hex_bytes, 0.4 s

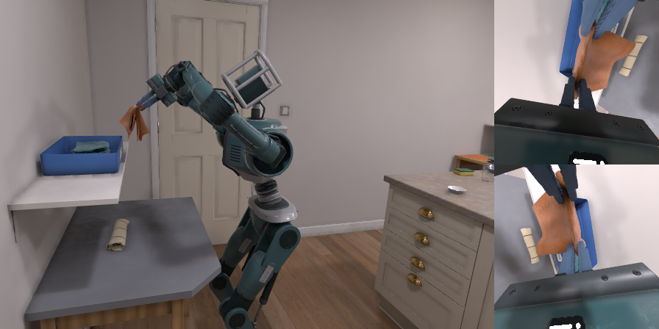R -404 102 1329, -66 59 -46, -58 -79 -19, 8. L -380 102 1243, -80 60 -5, 59 79 20, 9. Base. Camera 1426, 1 24 97, 100 -4 0

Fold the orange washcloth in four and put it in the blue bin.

7A99C197D76F80A7DDF1D7B264B98788B7FD81EF0C800800800
